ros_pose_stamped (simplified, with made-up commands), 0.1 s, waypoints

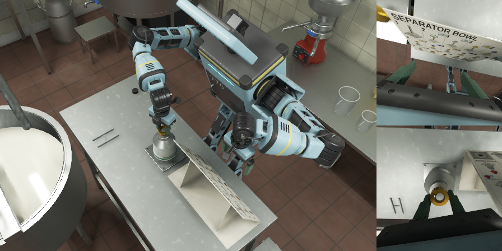R 455 -4 201, 0 0 -100, -25 97 0, 42. L 380 360 333, 0 0 -100, 0 -100 0, 110. Base. Camera 933 771 1411, -38 -47 -79, -79 61 1
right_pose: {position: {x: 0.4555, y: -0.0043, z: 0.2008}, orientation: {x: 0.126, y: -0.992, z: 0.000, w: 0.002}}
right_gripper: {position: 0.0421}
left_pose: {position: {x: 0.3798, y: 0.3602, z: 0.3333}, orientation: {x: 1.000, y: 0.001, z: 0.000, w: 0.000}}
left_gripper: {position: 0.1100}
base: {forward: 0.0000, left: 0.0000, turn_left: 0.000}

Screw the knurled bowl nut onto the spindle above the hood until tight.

right_pose: {position: {x: 0.4555, y: -0.0043, z: 0.1888}, orientation: {x: 0.126, y: -0.992, z: 0.001, w: 0.001}}
right_gripper: {position: 0.0303}
left_pose: {position: {x: 0.3804, y: 0.3600, z: 0.3341}, orientation: {x: 1.000, y: 0.001, z: 0.000, w: 0.000}}
base: {forward: -0.0003, left: -0.0001, turn_left: 0.000}
